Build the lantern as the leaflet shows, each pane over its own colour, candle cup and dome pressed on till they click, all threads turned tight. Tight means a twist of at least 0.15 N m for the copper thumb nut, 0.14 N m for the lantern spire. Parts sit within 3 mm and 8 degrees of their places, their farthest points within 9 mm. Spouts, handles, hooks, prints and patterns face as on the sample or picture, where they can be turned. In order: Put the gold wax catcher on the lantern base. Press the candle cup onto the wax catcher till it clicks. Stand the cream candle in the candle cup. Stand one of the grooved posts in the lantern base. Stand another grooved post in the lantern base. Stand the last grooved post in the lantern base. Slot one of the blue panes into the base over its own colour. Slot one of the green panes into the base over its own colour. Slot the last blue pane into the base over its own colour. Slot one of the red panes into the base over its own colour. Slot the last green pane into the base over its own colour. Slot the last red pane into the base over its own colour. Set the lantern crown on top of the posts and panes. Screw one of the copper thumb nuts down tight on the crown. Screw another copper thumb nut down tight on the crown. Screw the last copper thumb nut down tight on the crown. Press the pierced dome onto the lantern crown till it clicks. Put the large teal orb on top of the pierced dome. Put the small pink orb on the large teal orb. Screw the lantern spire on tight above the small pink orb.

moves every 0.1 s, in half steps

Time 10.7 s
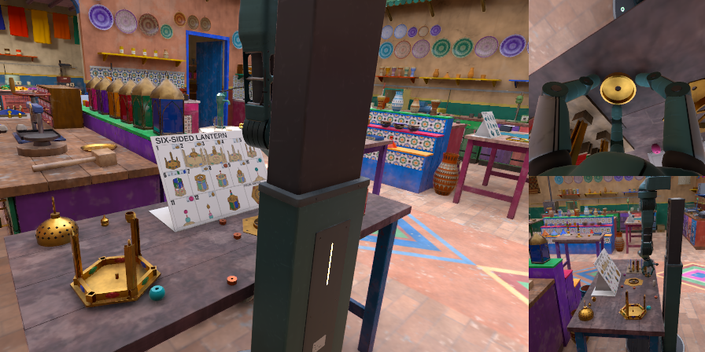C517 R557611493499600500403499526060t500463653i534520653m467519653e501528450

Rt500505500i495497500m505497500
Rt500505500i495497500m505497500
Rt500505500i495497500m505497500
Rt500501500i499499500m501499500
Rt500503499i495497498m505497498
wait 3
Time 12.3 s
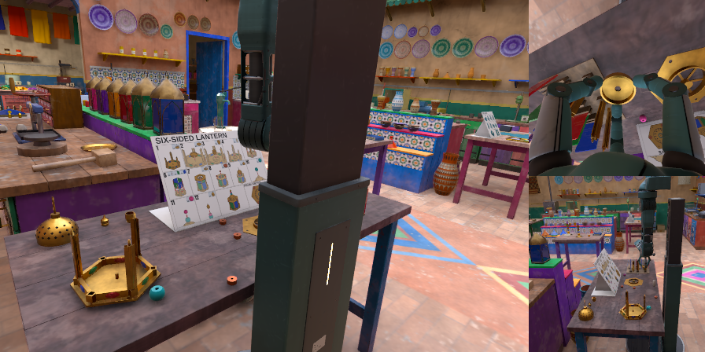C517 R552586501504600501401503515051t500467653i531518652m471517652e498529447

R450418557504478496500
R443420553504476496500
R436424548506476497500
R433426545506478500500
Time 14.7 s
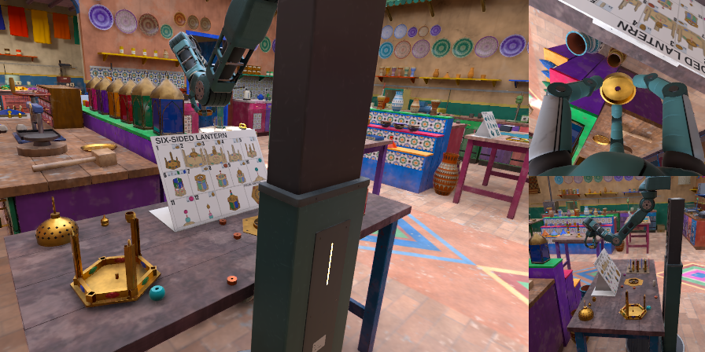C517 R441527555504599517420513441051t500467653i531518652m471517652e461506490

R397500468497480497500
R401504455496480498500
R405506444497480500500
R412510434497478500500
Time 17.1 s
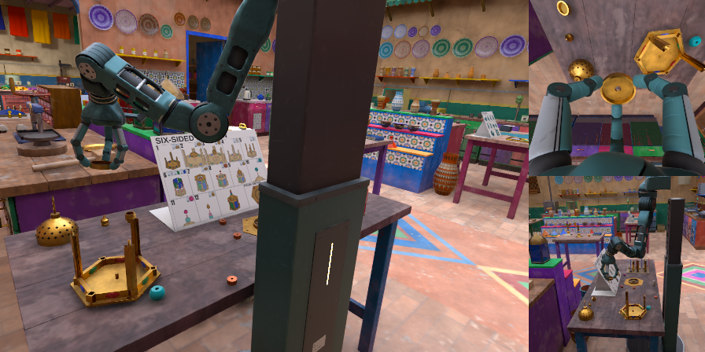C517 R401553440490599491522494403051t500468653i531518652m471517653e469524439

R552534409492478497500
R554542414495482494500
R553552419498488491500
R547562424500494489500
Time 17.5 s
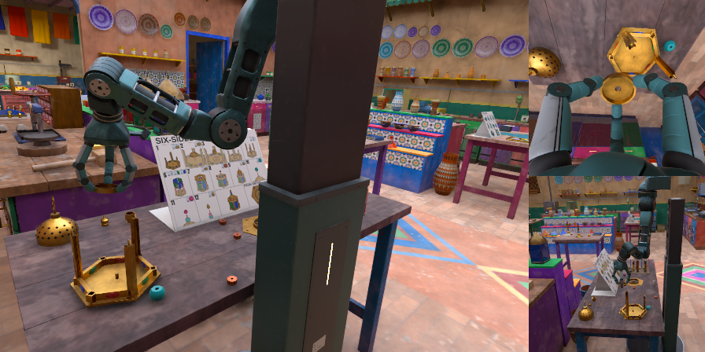C517 R413562421495599487535489407051t500468653i531518652m471517653e478526437

R535576432506500489500
R524588440510506491500
R509594448513508496500
R498598456514508501500
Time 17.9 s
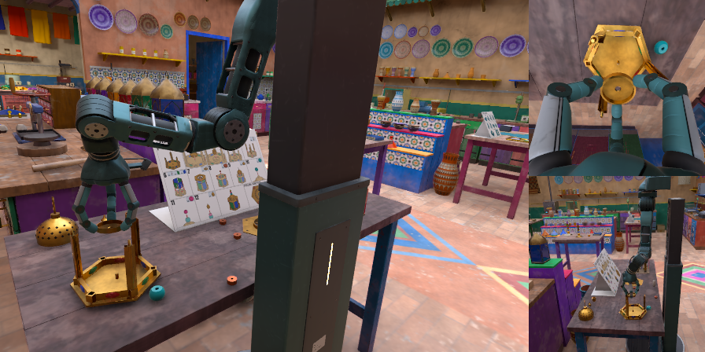C517 R418577409501600493532493406051t500468653i531518652m471517653e478525432

R495598474510506502500
R498590491
R501568501
R501542501
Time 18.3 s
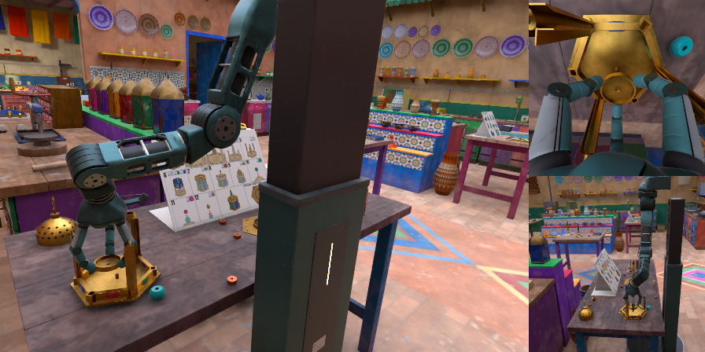C517 R418599405501600499529499404051t500468653i531518652m471517653e473523427

R501520501
hold
hold
hold
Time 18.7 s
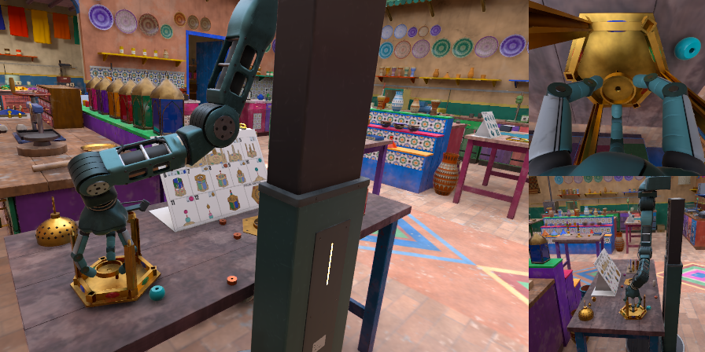C517 R418601405500600499529499404051t500468653i531518652m471517653e473523427

R505502506
R509508513501500501500
R513512518
R511512515
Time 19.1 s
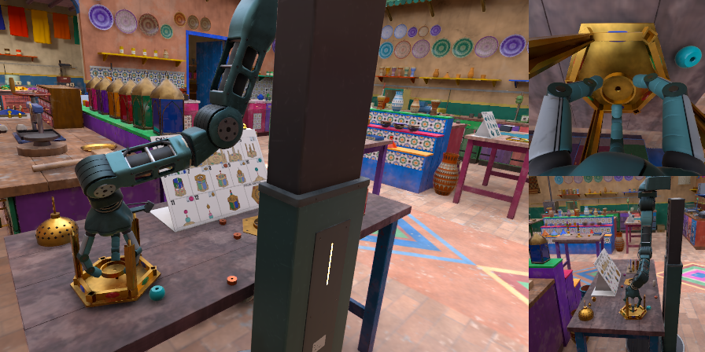C517 R420603407500600499529499404051t500468653i531518652m471517653e475524428

R507514507
R503514503
R500514500
R500514500
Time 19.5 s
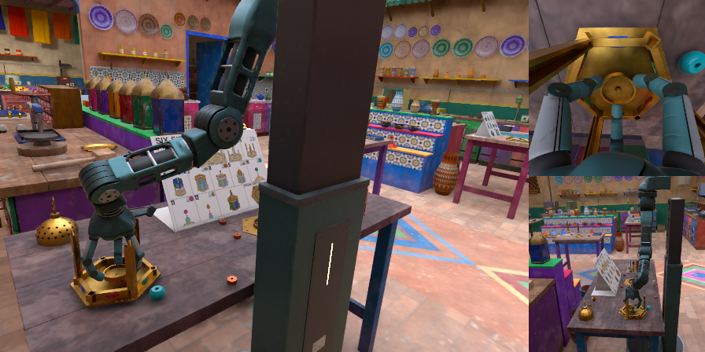C517 R420606408500600499529499404051t500468653i531518652m471517653e475524429

R500514500
R500510500
R500506500
hold
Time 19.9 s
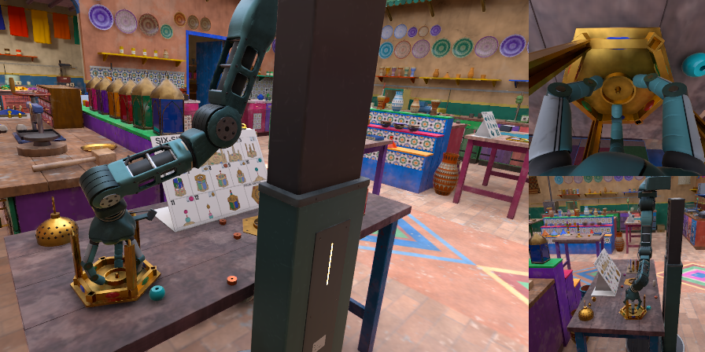C517 R420608408500600499529499404051t500468653i531518652m471517653e474524428

hold
Rt500503499i497498499m503498499
Rt500501500i499499500m501499500
R500498500t500499500i501500500m499500500
Rt500498500i501501500m499501500
Rt500498500i502501500m498501500
Rt500497500i502501500m498501500
Rt500493500i505503500m495503500
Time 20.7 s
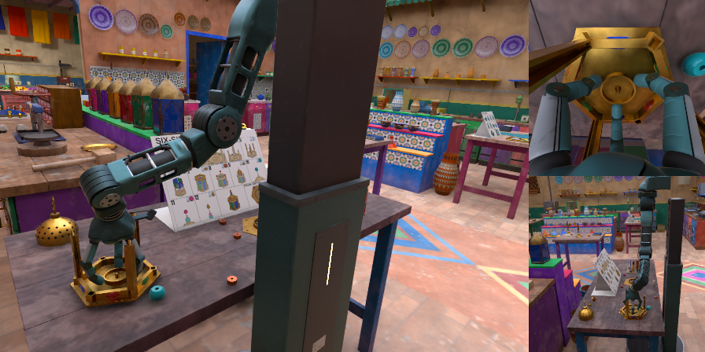C517 R420608408500600499529499404056t500465653i533519653m469518653e474524428

Rt500494500i503502500m496502500
Ri501501500
hold
R500498500
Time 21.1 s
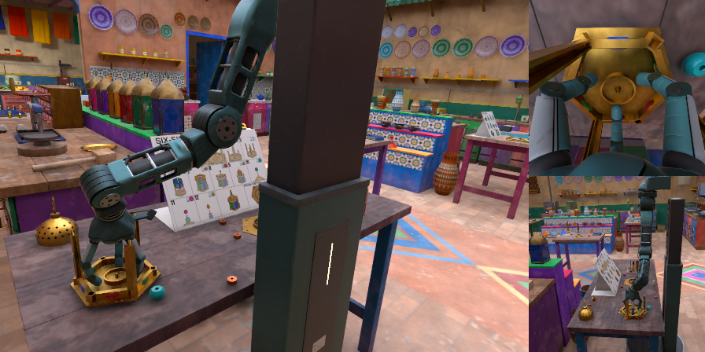C517 R420608408500600499529499404065t500459653i536521653m465520653e474524428

R500488500
R500472500
R500444500498496504500
R501420501497494508500
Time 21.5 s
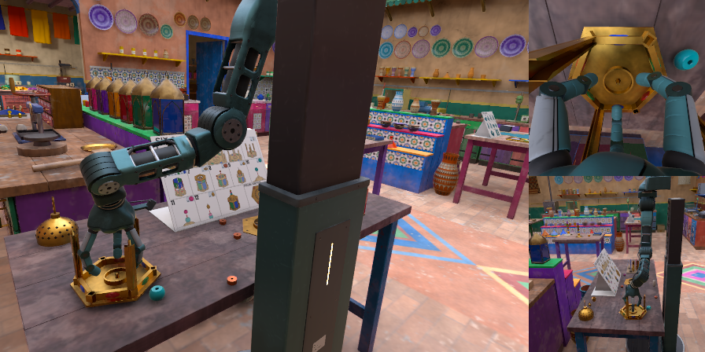C517 R420600408498600498531499405065t500459653i535520653m465520653e477525430

R501402501495490510500
R501394501495488510500
R497392506495488513500
R487398515497486511500
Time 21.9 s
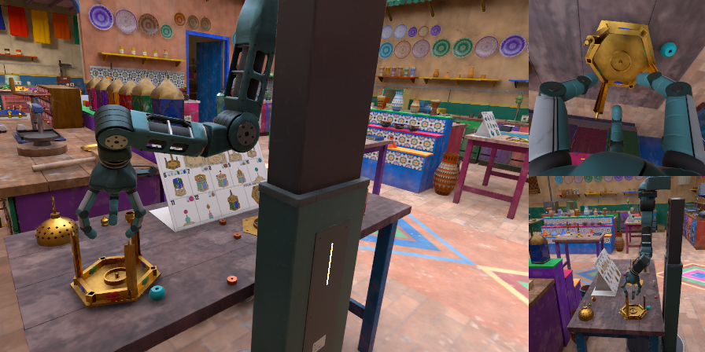C517 R420577409489599494539499408065t500459653i535520653m465520653e484527435

R462424538503486500500
R438454563509488492500
R427478581507488490500
R431494588506488492500
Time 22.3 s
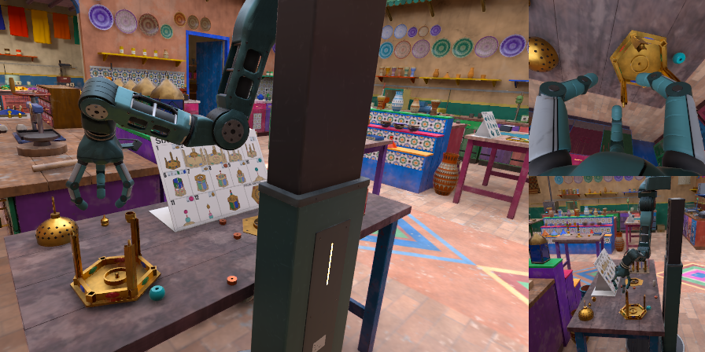C517 R407569423495600497547500412065t500459653i535520653m465520653e478526436

R440502594505488493500
R449508598504488496500
R458514602503488497500
R466522602501488499500
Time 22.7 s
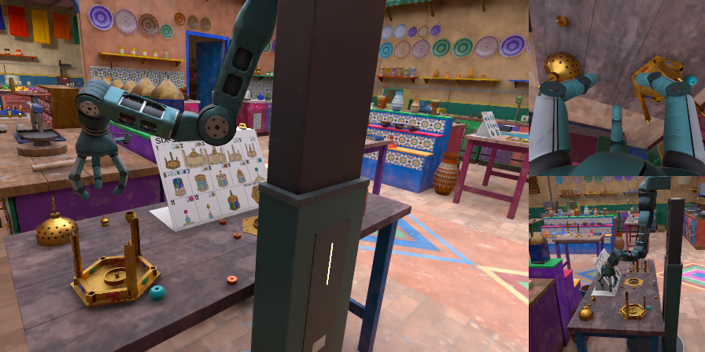C517 R397571444499600499555500416065t500459653i535520653m465520653e472525440

R472528602501488499500
R479534604503488500500
R489538603501488501500
R497542600501488501500
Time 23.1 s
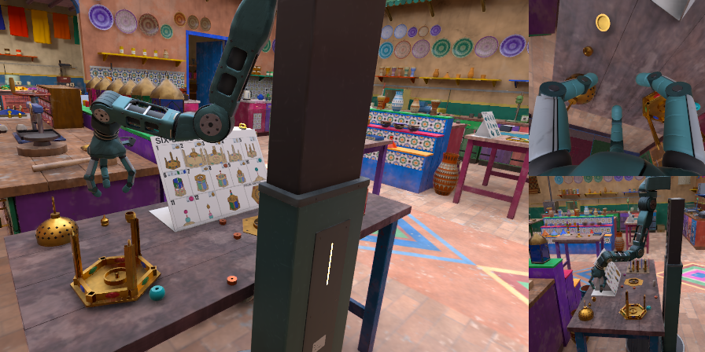C517 R393578466500600499562500422065t500459653i535520653m465520653e470524446

R505548599500488500500
R507552597500488500500
R509556584501488501500
R507556564501490501500
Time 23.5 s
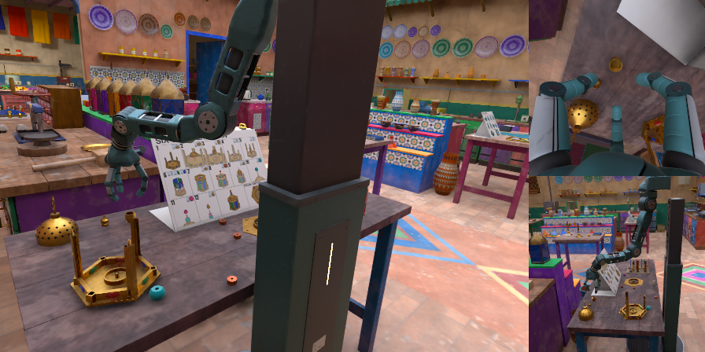C517 R395590485500600499569499428065t500459653i535520653m465520653e470524453

R506548536501494501500
R502536511501496501500
R501520499
hold
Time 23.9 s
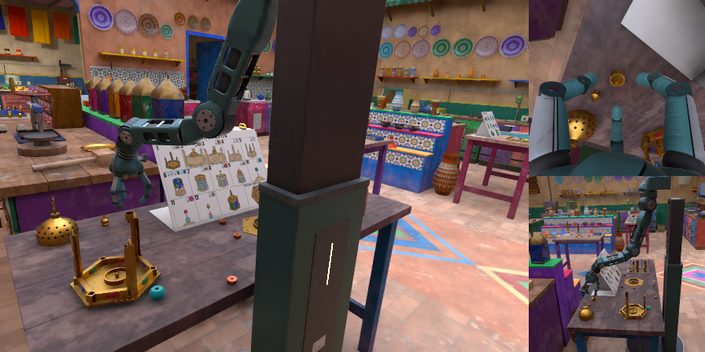C517 R395596488500600500571500429065t500459653i535520653m465520653e469523455

hold
hold
R500508500t500504500i497499500m503498500
R499520499t500506500i493496500m505497500
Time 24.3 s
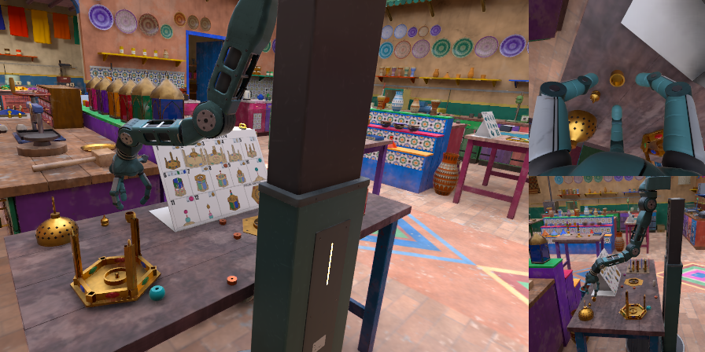C517 R395597488500600500571500429062t500461653i534520653m466520653e469523455

R499532499i495497500
R499540499t500506500i495497500m505497500
R497538500t500501500i499499500m502499500
R500532500t500504499i495497499m505497499
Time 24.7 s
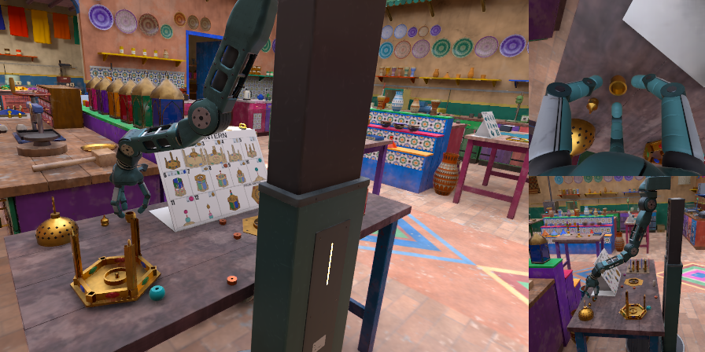C517 R395605487500600500571500429051t500466653i529517653m471517653e466522456

R500524500t500503500i498499500m503499500
R500516500t500503499i497498499m504498499
R500508500t500504499i497498499m504498499
Rt500500501i500500501m499500500
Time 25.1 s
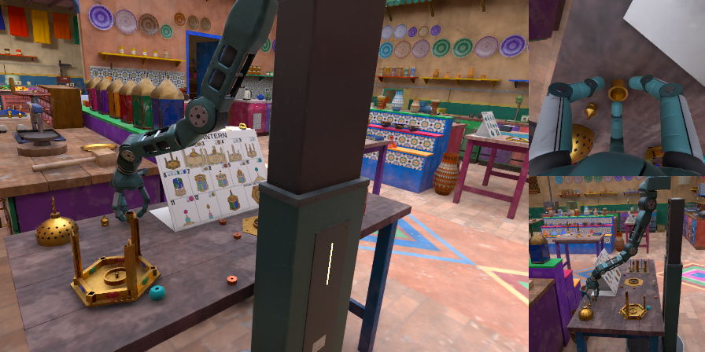C517 R395608487500600500571500429041t500471652i525515652m475514652e464521456

Rt500499501i501500501
Rm498501501
Rt500503500i498499500m502499500
Rt500506500i495497500m504498500
Rm505497500
